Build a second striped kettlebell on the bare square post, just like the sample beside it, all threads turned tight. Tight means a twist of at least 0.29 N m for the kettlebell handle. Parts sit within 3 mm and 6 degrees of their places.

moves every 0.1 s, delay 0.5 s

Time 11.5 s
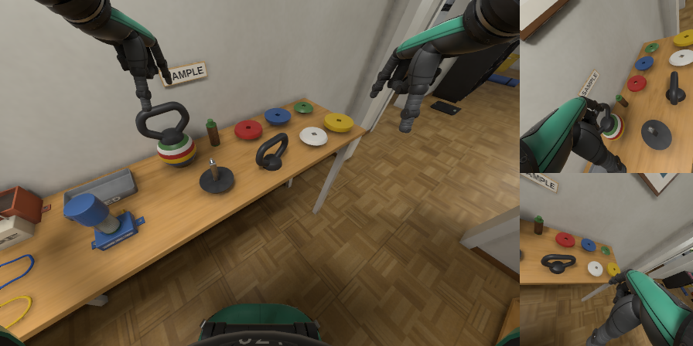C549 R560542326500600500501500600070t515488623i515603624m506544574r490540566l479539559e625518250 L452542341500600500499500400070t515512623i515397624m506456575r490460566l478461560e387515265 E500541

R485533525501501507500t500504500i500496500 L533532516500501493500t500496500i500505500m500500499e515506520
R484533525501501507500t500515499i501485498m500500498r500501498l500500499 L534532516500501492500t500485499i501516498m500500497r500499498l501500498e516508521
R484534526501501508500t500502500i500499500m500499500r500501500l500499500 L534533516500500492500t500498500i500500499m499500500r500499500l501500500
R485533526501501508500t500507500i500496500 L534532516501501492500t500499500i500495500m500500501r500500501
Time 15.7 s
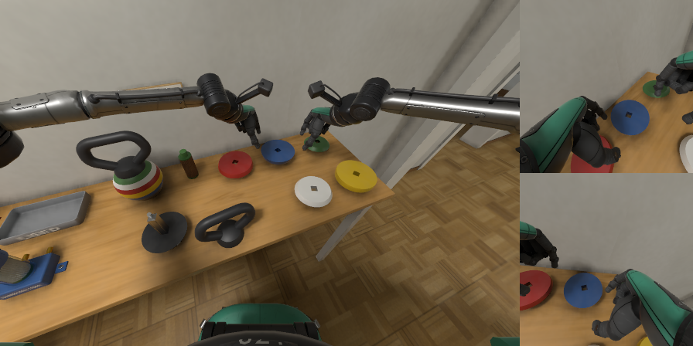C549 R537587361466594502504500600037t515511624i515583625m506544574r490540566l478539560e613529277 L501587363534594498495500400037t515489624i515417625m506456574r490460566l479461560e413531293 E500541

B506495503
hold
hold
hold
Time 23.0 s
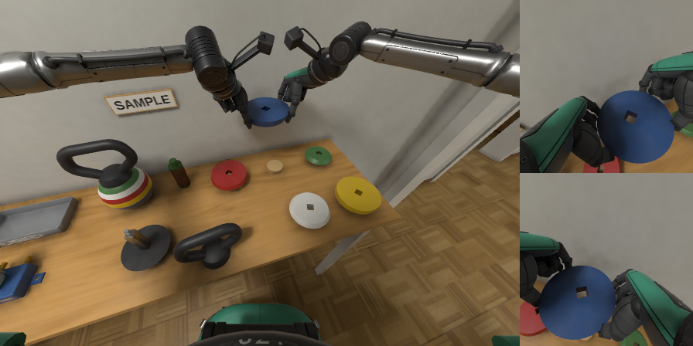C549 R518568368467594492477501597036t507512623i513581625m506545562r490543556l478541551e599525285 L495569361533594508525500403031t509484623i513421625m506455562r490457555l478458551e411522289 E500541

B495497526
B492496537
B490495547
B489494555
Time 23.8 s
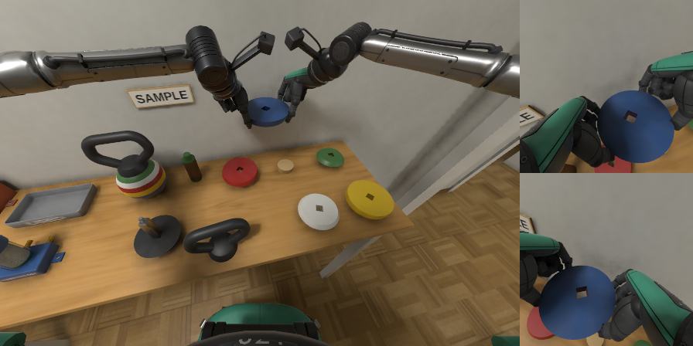C549 R518568368467594492477501597036t507512623i513581625m506545562r490543556l478541551e599525285 L495569361533594508525500403031t509484623i513421625m506455562r490457555l478458551e411522289 E500541

B484491579
B484490579
B485491576
R494493496 B486491573
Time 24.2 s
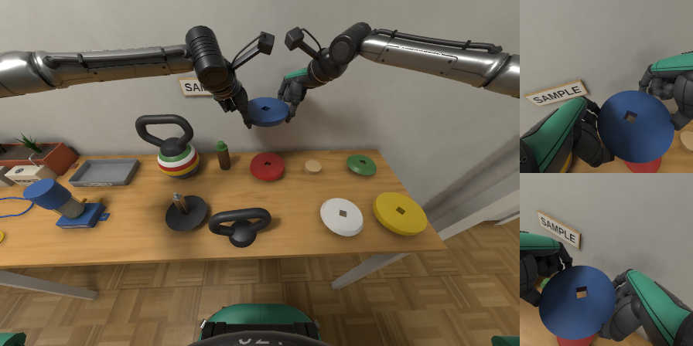C549 R518568368467594492477501597036t507512623i513581625m506545562r490543556l478541551e599525285 L495569361533594508525500403031t509484623i513421625m506455562r490457555l478458551e411522289 E500541

B486492568
B487493562
B489494553
B491494545
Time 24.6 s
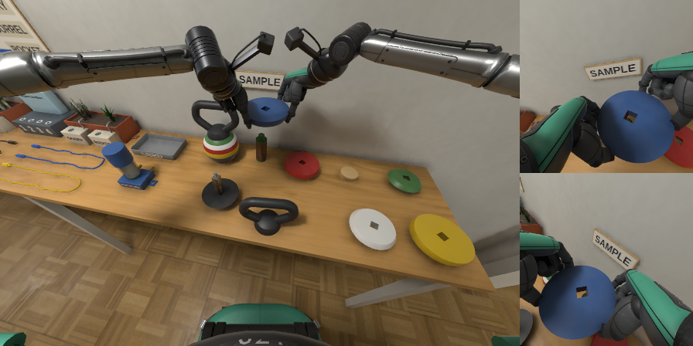C549 R518568368467594492477501597036t507512623i513581625m506545562r490543556l478541551e600525285 L495569361533594508525500403031t509484623i513421625m506455562r490457555l478458551e411522289 E500541

B493496535
B495497524
B498499512
hold
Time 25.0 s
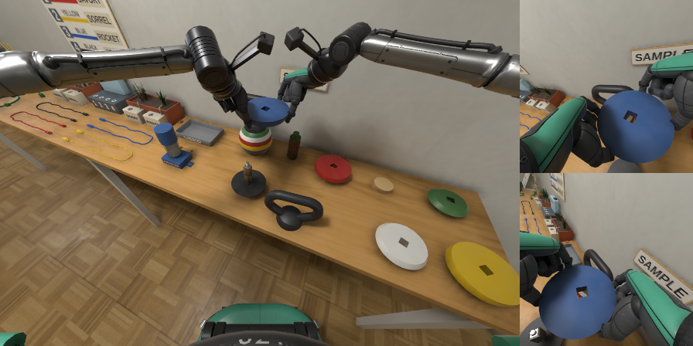C549 R518568368467594492477500597036t507512623i513581625m506545562r490543556l478541551e600525285 L495569361533594508524500403031t509484623i513421625m506455562r490457555l478458551e411522290 E500541

hold
hold
hold
hold
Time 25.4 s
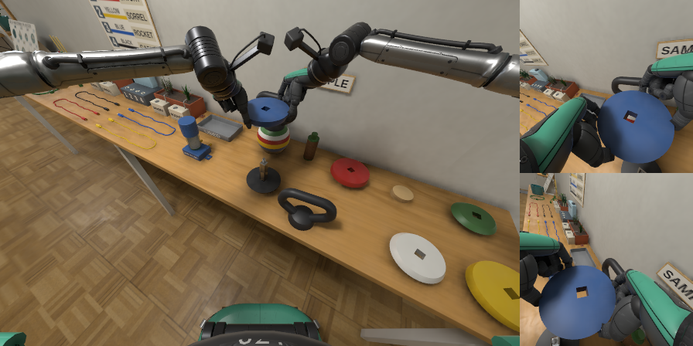C549 R518568368467594492477500597036t507512623i513581625m506545562r490543556l478541551e599525285 L495569361533594508524500403031t509484623i513421625m506455562r490457555l478458551e411522290 E500541

R490496503 L504495504
R488501510 L502501511
R488514509 L502514510
R490525503 L504525505
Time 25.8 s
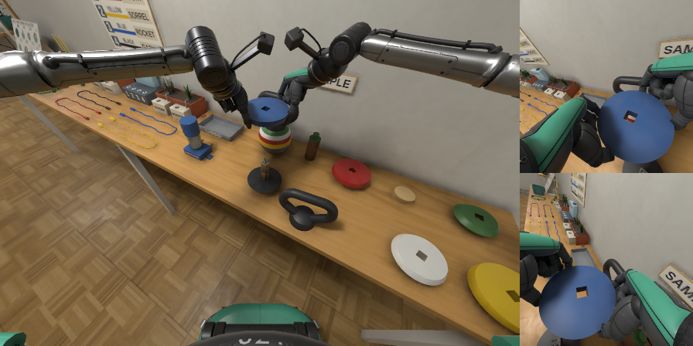C549 R518568367467594492477501597036t507512623i513581625m506545562r490543556l478541551e599525285 L495569361533594508524500403031t509484623i513421625m506455562r490457555l478458551e411522289 E500541

R492523498 L506524500
R493514496 L507514497
R493503495 L507503497
hold
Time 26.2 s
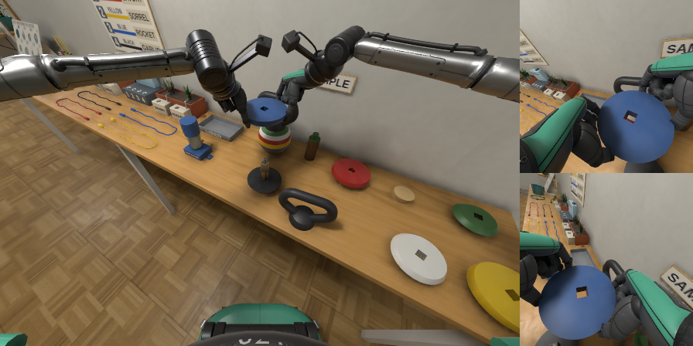C549 R517572371467594492477501597036t507512623i513581625m506545562r490543556l478541551e596527288 L493573365533594508524500403031t509483623i513421625m506455562r490457555l478458551e412524290 E500541

hold
hold
R493497489 L507496490500502500500e501495500
R493500479500500501500 L507499481e497496498
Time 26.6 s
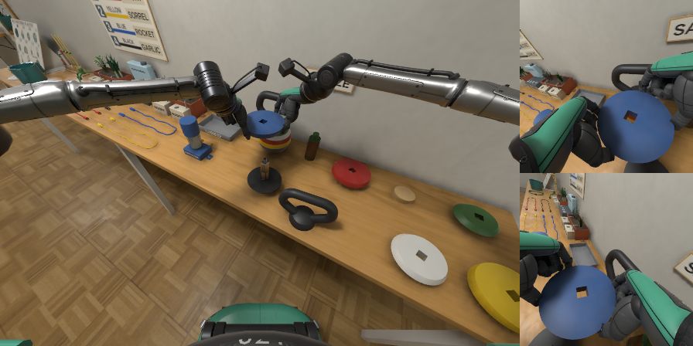C549 R517582372467594492477501597036t507512623i513581625m506545562r490543556l478541551e596531288 L493583366533594508524500403031t509483623i513421625m506455562r490457555l478458551e412529291 E500541

R494504467e514495491 L508504470500503500500e494500496
R495507459499500501500e517495488 L508507462e492503495
R495509457499500501500 L509509459499503500500e492502495
R494509460499500501500 L508510462499504500500e494502496
R494511472499500501500 L508512474
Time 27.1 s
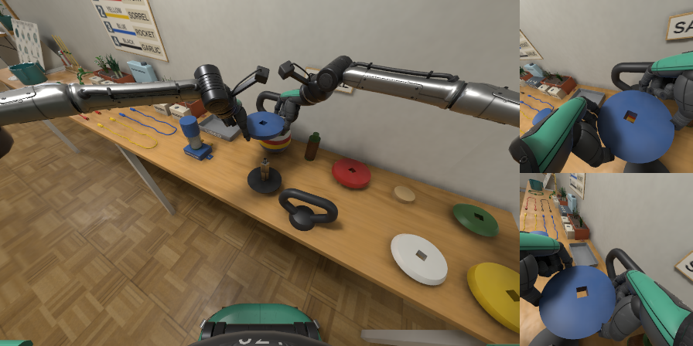C549 R517583370467594492478501597036t507512623i513582625m506545562r490543556l478541551e598531286 L493584363533594507524499403031t509483623i513421625m506455562r490457555l478458551e411528290 E500541

R493514484 L507514486
R492512493 L506512495
R492509496 L506509498
R493506497 L507506498
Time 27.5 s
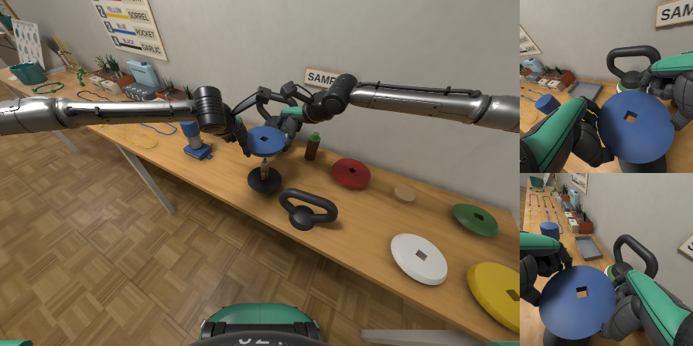C549 R518589355466594491480502598036t506512623i513582625m506545562r490543556l478541551e606531281 L494590349532594506522498403031t509483623i513421625m506455562r490457555l478458551e406530288 E500541

R493503496 L507504498
R492501496
L506497499
R492494497
